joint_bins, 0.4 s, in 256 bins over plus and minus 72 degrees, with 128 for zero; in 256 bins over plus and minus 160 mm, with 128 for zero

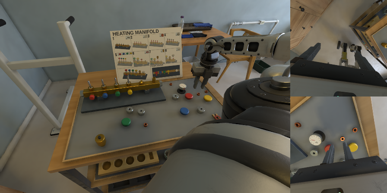R joints 72 107 -91 90 -84 73 -150, 239 -614 873, 0 1 -100, -75 -66 0, 28. L joints -25 125 38 116 122 -83 43, 364 275 1073, 0 0 -100, 0 -100 0, 110. Torso joints 393. Base. Head -47 43. Camera 97 -60 1271, 50 -53 -69, -73 -69 0

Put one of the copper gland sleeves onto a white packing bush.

125 126 122 123 130 119 126 65 128 128 128 128 128 128 128 255 128 128 128 128 128 128
